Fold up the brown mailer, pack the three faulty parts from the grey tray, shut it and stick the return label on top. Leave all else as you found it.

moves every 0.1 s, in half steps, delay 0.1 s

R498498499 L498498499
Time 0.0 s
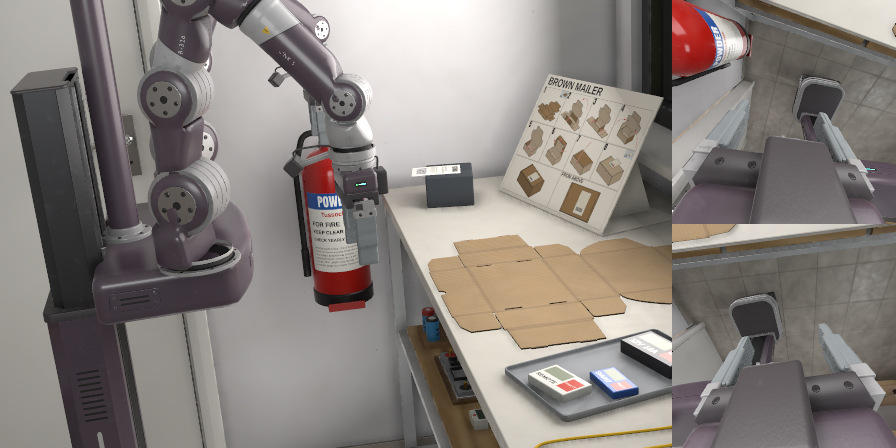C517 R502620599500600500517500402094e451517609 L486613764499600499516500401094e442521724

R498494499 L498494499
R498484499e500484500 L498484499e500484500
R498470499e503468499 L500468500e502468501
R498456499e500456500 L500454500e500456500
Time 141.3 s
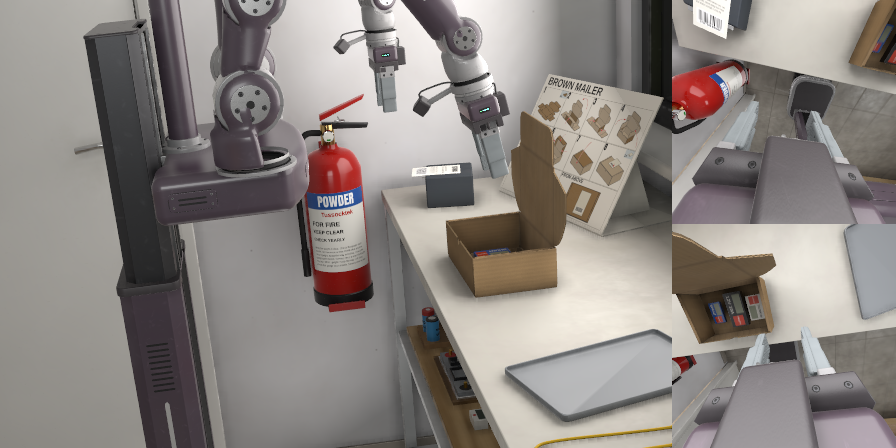C517 R560607646521598502511500401047e501499637 L522599763500600500510500401070e478493739

hold
hold
hold
hold
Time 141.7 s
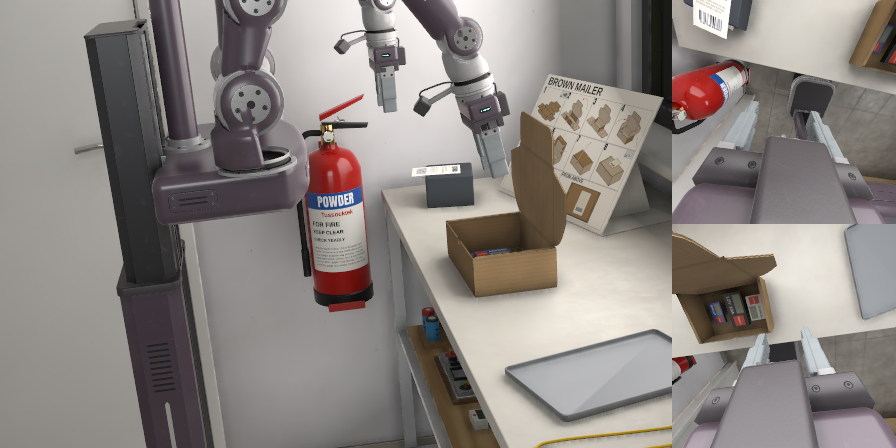C517 R560607646521598502511500401047e501499637 L522599764500600500510500401070e478493739

R521466530501500498480 L519522461501500498481
R544436564500500496462 L540548424500500496461
R557424579501502494500 L549560406500500496500
R559426580501502494486 L550558404500500496475
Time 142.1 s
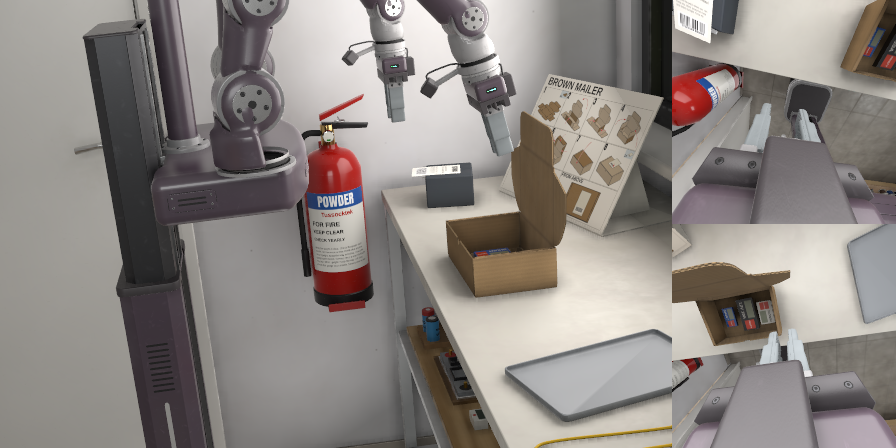C517 R566599655523597502511500401008e501498639 L528605754501600500510500401031e483495737

R565438581501500494500 L549558401499502493500
R571456582501500494500 L548558403499502493488
R580486582503502495500 L548558403499500493500
R581508576503502495500 L549560406499500493500
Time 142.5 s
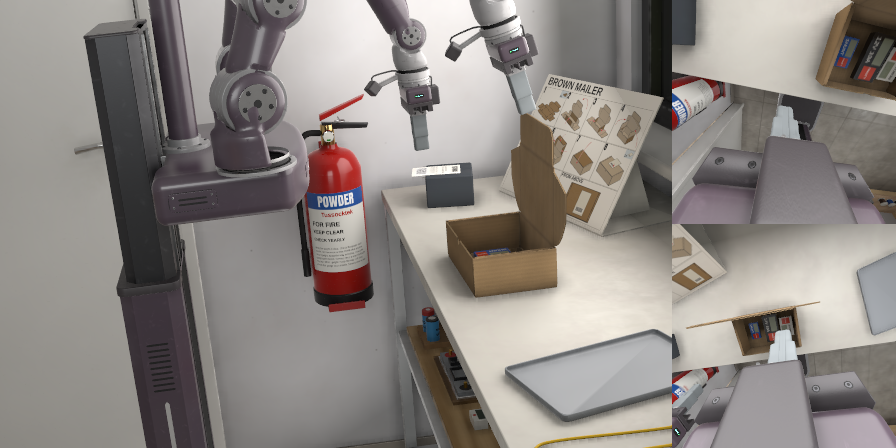C517 R581587672527596502509499400000e506501647 L538618734505600501510501400000e495502730

R553514546503500495500 L548566408
R519506516 L542576416498502495500
L526592439499502493500
L511600465499500493500
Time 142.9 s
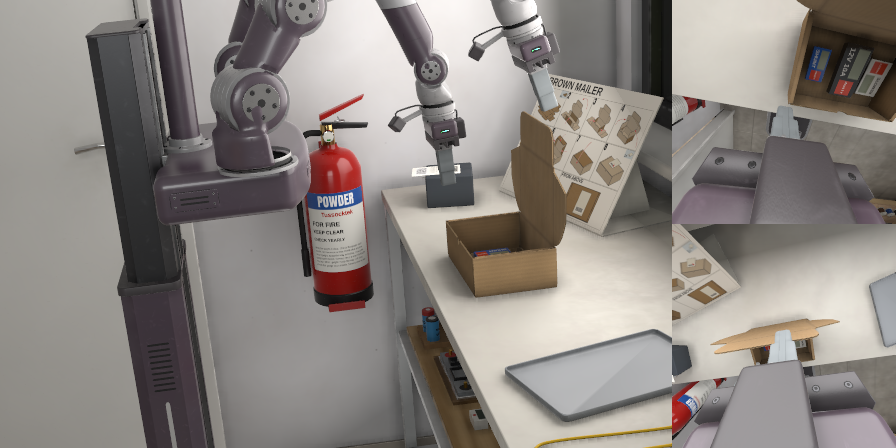C517 R590590681529596503509500400000e514509653 L548633716508600502509501400000e507513720

L503576486498500495500
L499544497
L499520502
L498512499
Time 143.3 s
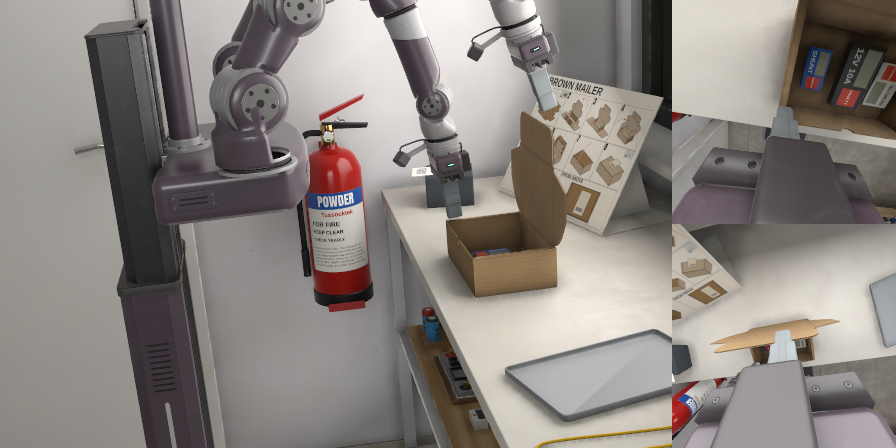C517 R590590681529596503509500400000e514508652 L549647714510600501509500400000e515525717

L498508499
L498506499
L498506499
hold
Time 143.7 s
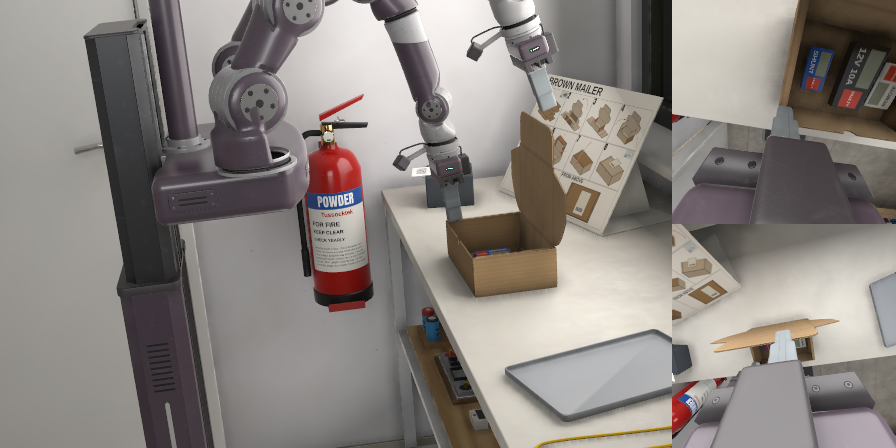C517 R590589680529596503509500400000e514508652 L549648714510599501509500400000e515527717

hold
R491512500498500504500
R484524501499500506500
R481526502
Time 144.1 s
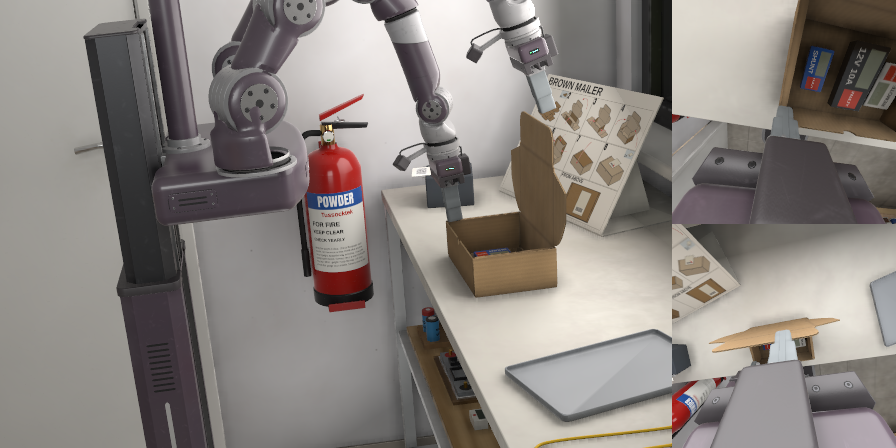C517 R589591681527596502509500400000e514509653 L549648714510599501509500400000e515527717

R482522500501500503500
R483518498
R477518497
R453514495
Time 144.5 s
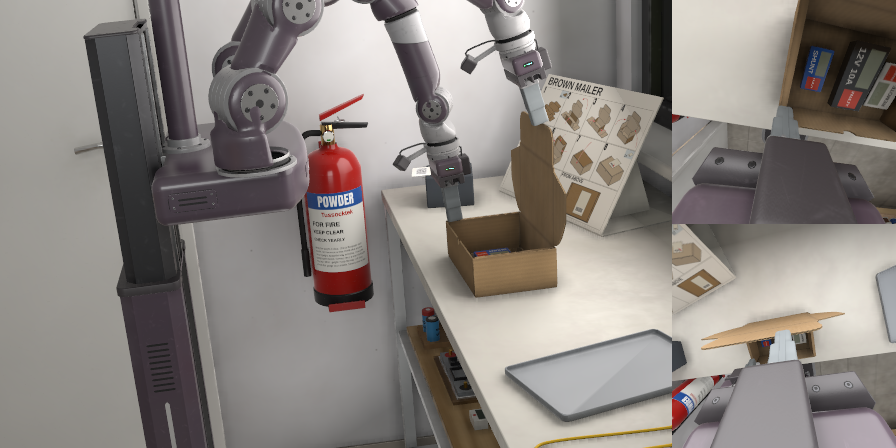C517 R585596680526597503509501400000e514509653 L549648714510599501509500400000e515527717

R429514494
R428526493
R444538497
R457556497
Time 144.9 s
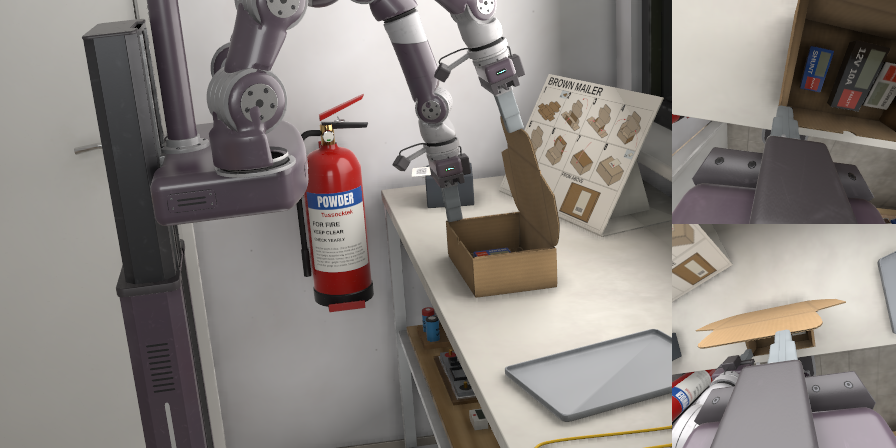C517 R573598679528596503509501400000e507504652 L549648714511599501509500400000e516527717

R465574498
R478580500
R488574501
R497564501
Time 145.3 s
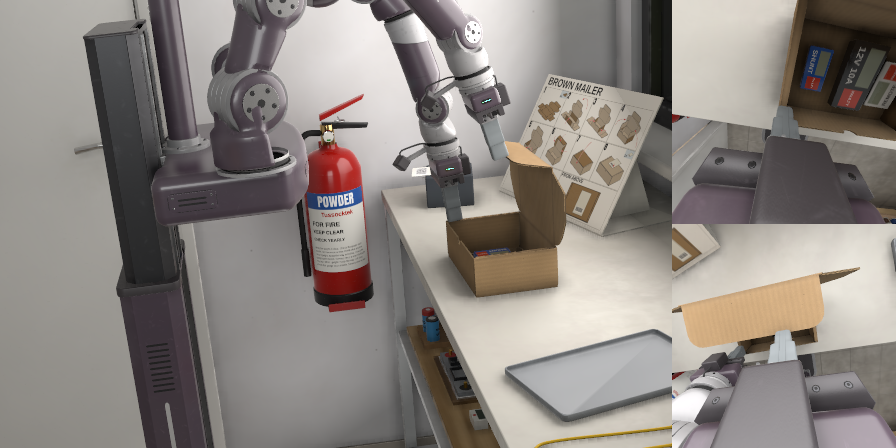C517 R567611679526597503509501400000e507506653 L549648714510599501509500400000e515527717

R506554501
R515544501
R513532502
R470504497
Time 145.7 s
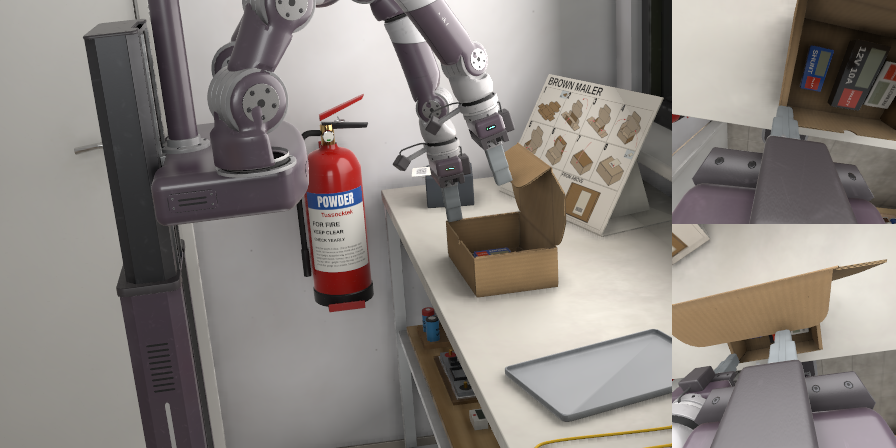C517 R569622679525597503509501400000e513513656 L549648714510599501509500400000e515527717

R426480488 L499504502
R428476465 L497494501
R458482441498496499500 L499480502499504497500
R487486436498478499500 L503462513500520496500
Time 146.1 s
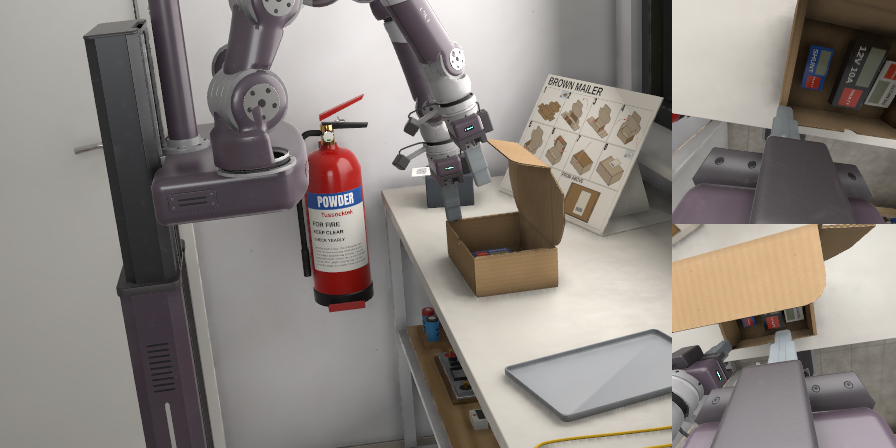C517 R558620674526596503510501400000e506509654 L548647714510599501509500400000e515526717

R500486442499460497500 L504450524499540493500
R506484447499450497500 L501446530497550492500
R508482448497446496500 L505442531497554492500
R511482445498442495500 L506440532500558491500
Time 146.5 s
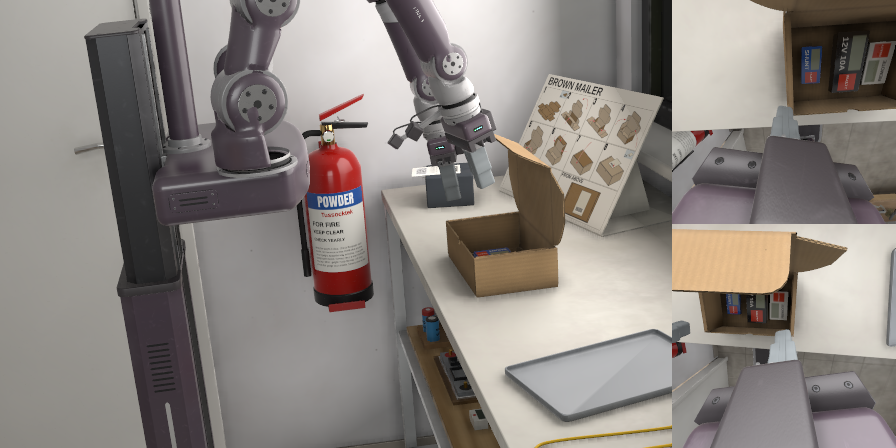C517 R558617662526596510537500407000e506504645 L550637719515599496481499402000e511519721

R512482444498440495510 L508440533500560491510
R527482442498430495500 L524436532498570490500
R545482444498420495517 L546432534496580489517
R567488464499414493500 L568438529497586487500
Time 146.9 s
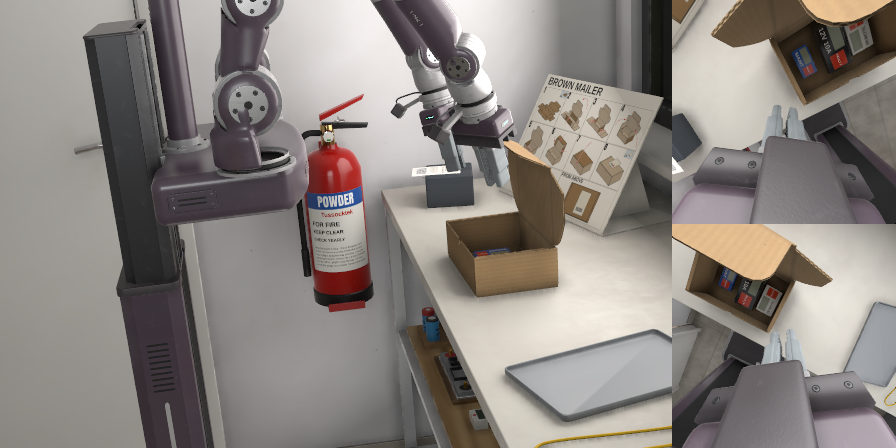C517 R563613650522595521575497434024e505505635 L554624725518597486438500421024e503512729

R580494486497414492509 L584450519497586487509
R587496505497414492500 L592460512497586487500
R583498512497416492500 L589464510497584487500
R553498510499442493500 L559476507498558490500
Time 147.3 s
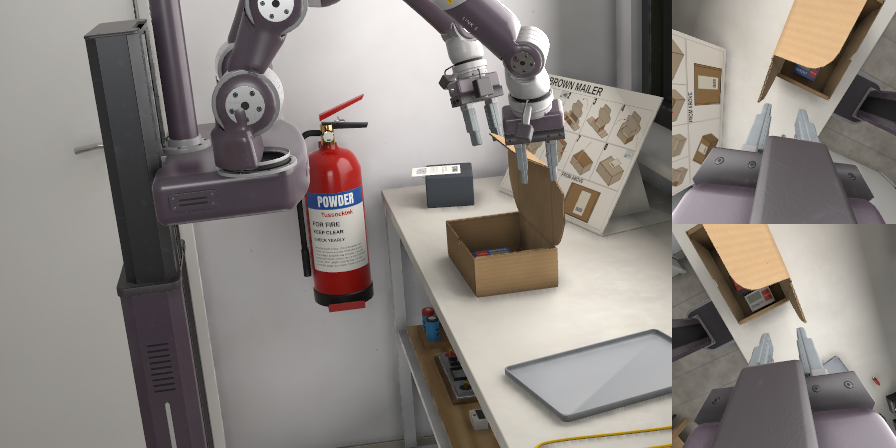C517 R580612648509595531599494491036e517514630 L572614729513595473404505472036e508516735

R520498505500476496500 L521488502499524493500
hold
hold
L498500499500500500500
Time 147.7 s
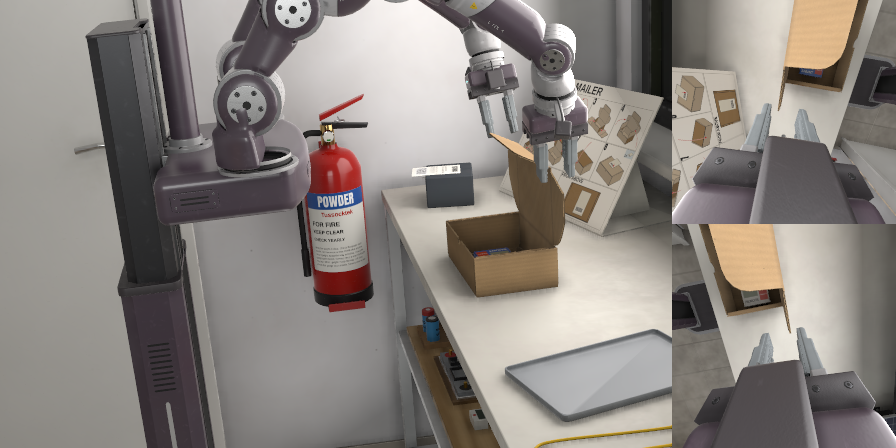C517 R585612649505595532599491510036e523520630 L577611730512595470401509491036e512520736

R500500500500500500500 L502502501
R504510504499500502500 L504510497499500502500
R510532512499502506500 L510530489499496506500
R510548516500502509500 L512548481499496511500
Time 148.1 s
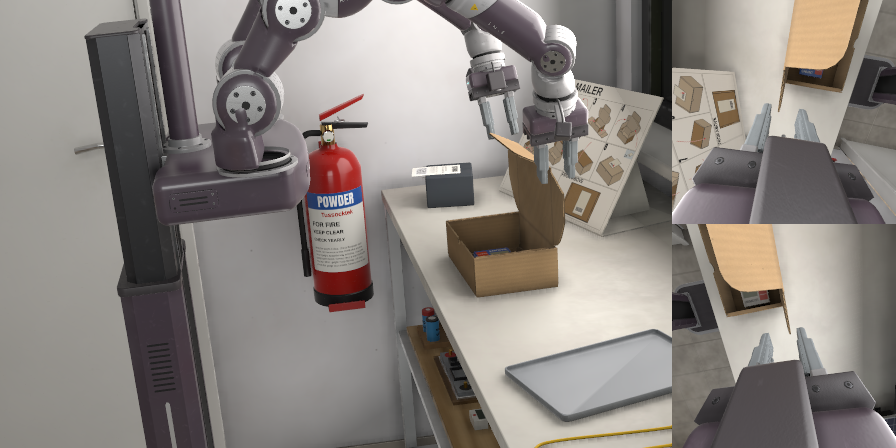C517 R586613650504595531599492509036e524520630 L578613729510595470401508491036e513521736

R507550517501502507500 L509550482
R502536514501500503464 L504538488499500502464
R496516507 L498516495
L495502497
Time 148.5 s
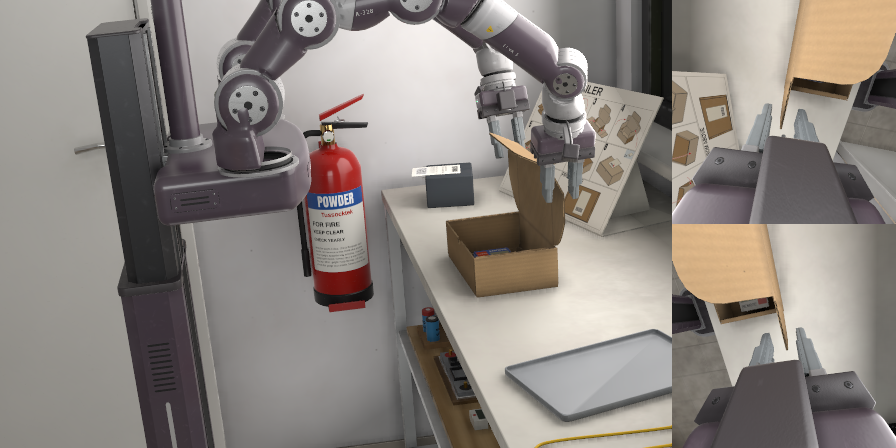C517 R587623653500595532600497509019e529529632 L580623726506595469401503489018e518529735

hold
R496498498500508500500 L496498498500492500500
R494498499499522502500 L494498499499478502500
R487498503500542504500 L487498496500458504500
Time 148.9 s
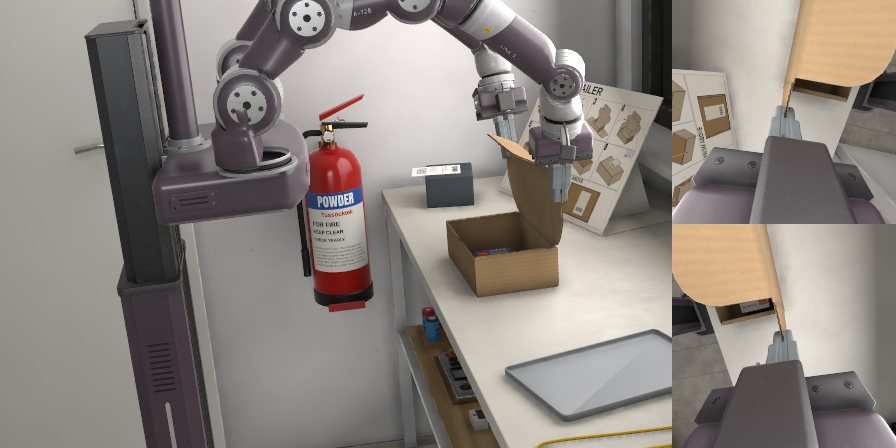C517 R587623653501595532600497505002e529529632 L580623726507595470401503485002e518529735

R479496505500566509500 L479496492499436506500
R473494509496582512500 L476494486499418511500
R472494515496592513500 L478494478502408514500
R476496522494592513500 L481494475503408513500
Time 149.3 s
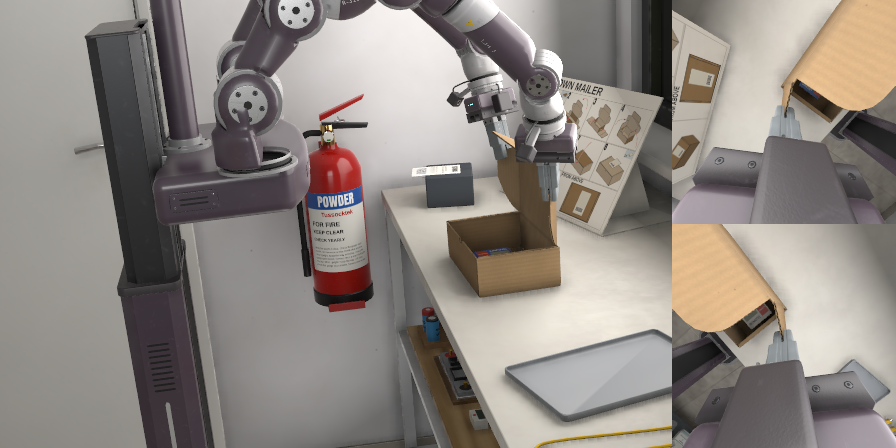C517 R583622654511595528590502456002e524523633 L576622724516596475420498440002e514523733

R480496526495586511500 L485496472505414509500
R483496525495574506500 L489496472504426506500
R487496518496554503500 L493496479504446502500
R490496511499528502514 L495494487500472500514
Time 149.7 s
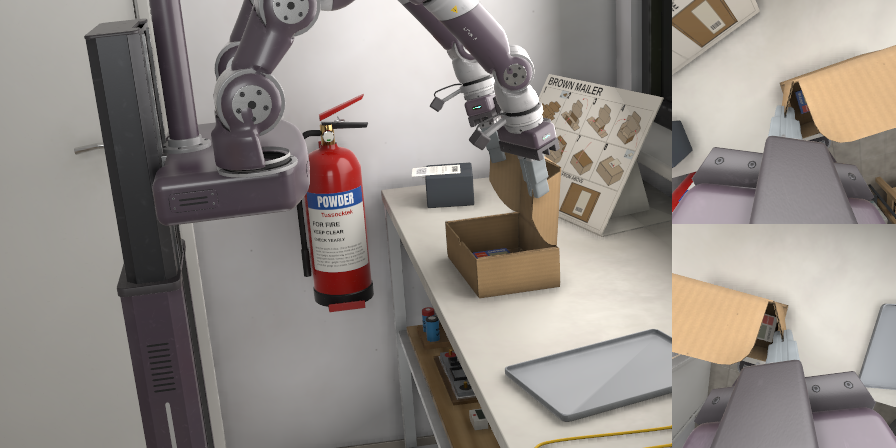C517 R580622659519597514550503413002e520517640 L573622719521597490468497405002e511518726

R496492498502496501500 L497492501498504499500
R497482487504466497507 L495484515497534496506
R489464472504442487500 L484464528500558487500
R496456449513448487527 L487454549491552482528
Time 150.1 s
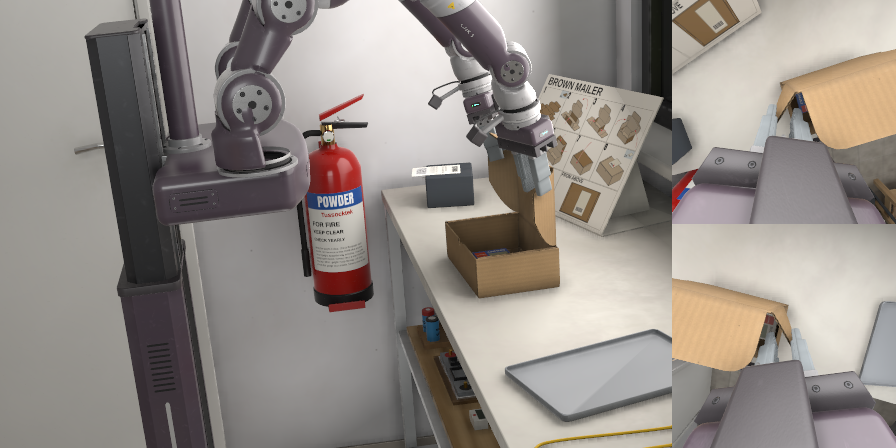C517 R579620657519597517557503418022e519516640 L573620720522597487460497408022e510516726

R529470410533490501500 L510470592470510494500
R553494401539522515500 L533492605458478508500
R544506439527520513500 L531506569471480508500
R518504482 L514504522
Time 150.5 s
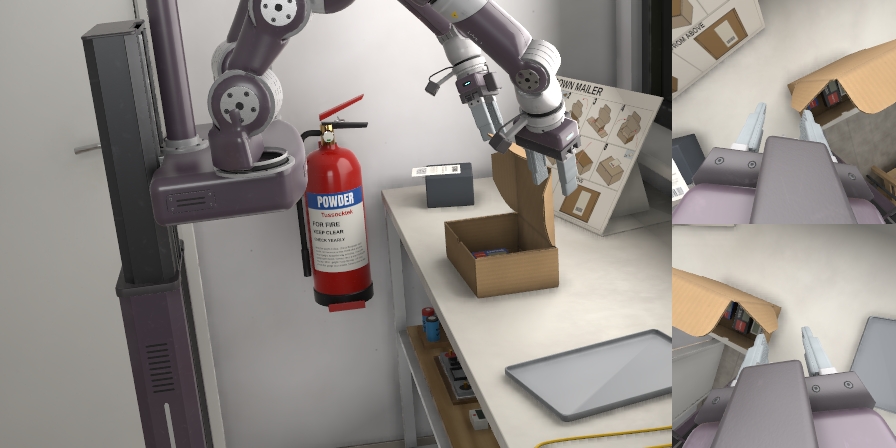C517 R585615641517591538561520423049e521518625 L576615737524591467455480413050e509518740

hold
R489494499
hold
hold
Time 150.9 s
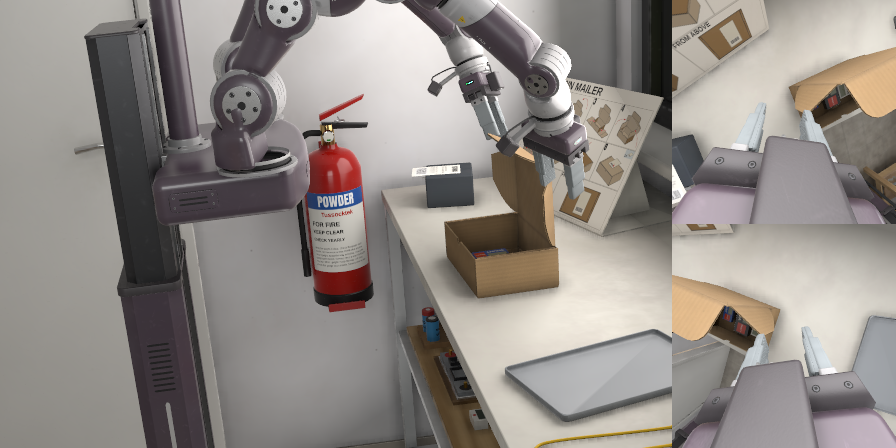C517 R586615640517590539560522423049e522519623 L576615738525591466456479413050e509519742

R502502501
R499502502
hold
hold
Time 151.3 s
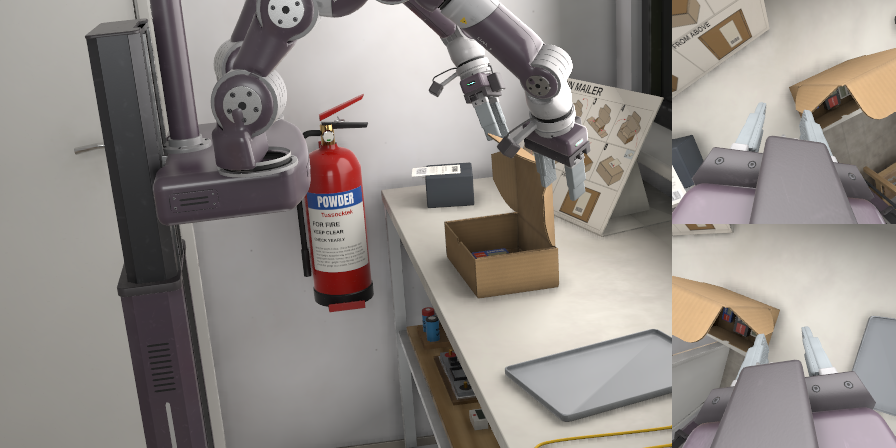C517 R586616641517591539560522423049e522520623 L577615738524591466456479413050e510520742

hold
R508514502500498500506 L502514496500496500506
R517532506500496500500 L504532493500494500500
R511548510500496500500 L502548487
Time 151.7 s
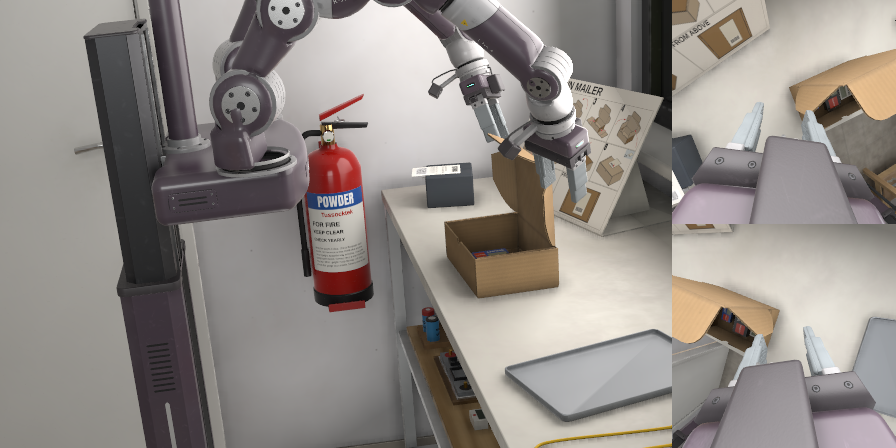C517 R587618641516591539561522424056e523521623 L577617738525591466458479412056e510520742

R496552513 L494554486500498500500
R478538514 L479538483
R469514514499498497500 L468516480
R469500514498492495500 L469500476502508496500
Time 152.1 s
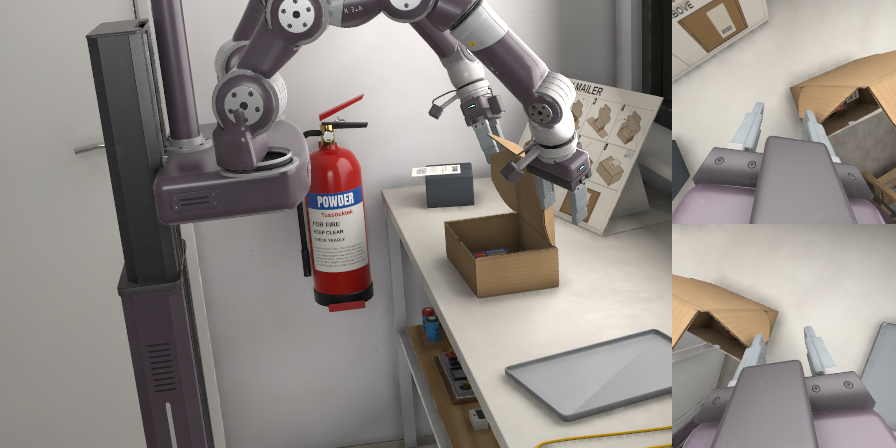C517 R586627644516591539562522424055e526527624 L575626735525591467459479411056e512525741

R474498516497484492500 L477498475505518494500
R483496521495478491500 L487496476506524492500
R487496522495472488500 L495496475507528490500
R493494528493458483500 L500494473512542486500
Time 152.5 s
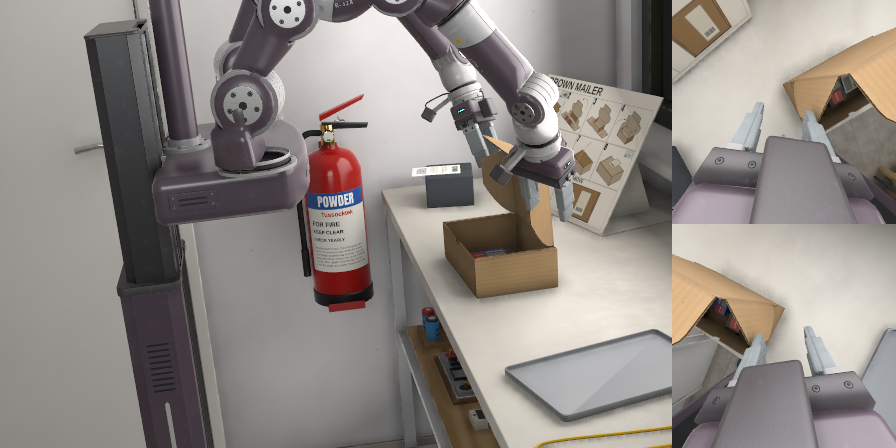C517 R581626647516591539572516433055e523525626 L571626729525591467447484417056e510523739

R499492533490444475500 L506492470515556478500
R504490538487434471500 L511490463517564475500
R505488540488432470500 L515488461520568474500
R506488543488432470500 L515488461520570474500
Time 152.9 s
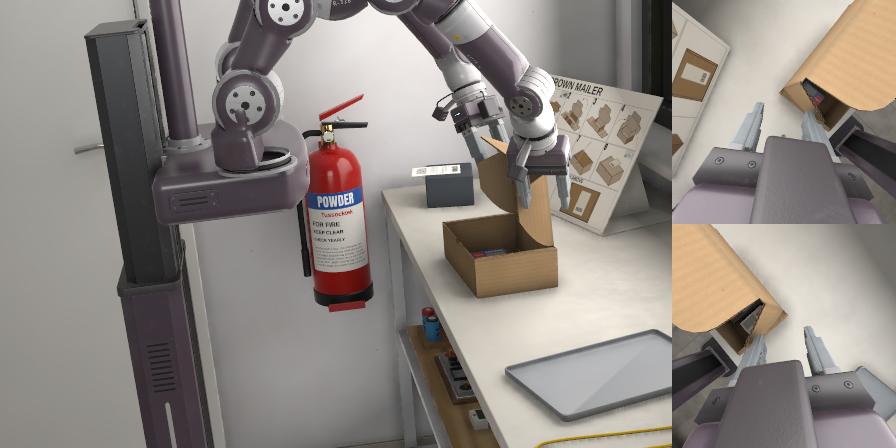C517 R582625654516591539595497468055e522524630 L573625723525591466417503445056e509523735

R505490540488432470500 L514490462519568476500
R503490535487434471500 L512492466519566476500
R502492528490440475487 L509490473516560477486
R495496515495462484500 L498494486510538485500
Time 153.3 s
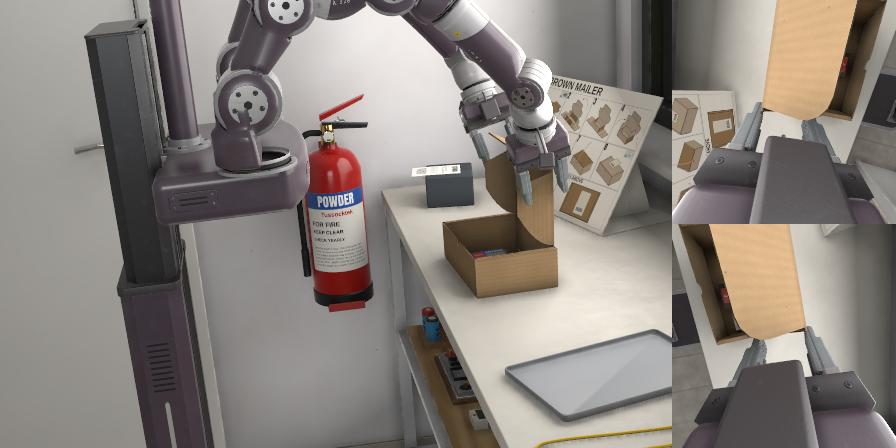C517 R583623662516591539596476517056e521525634 L576623716525591467403524493056e510524731

R485500504 L485500495
R474506498 L475508497
R466512497 L464514496
R456520494 L456520494
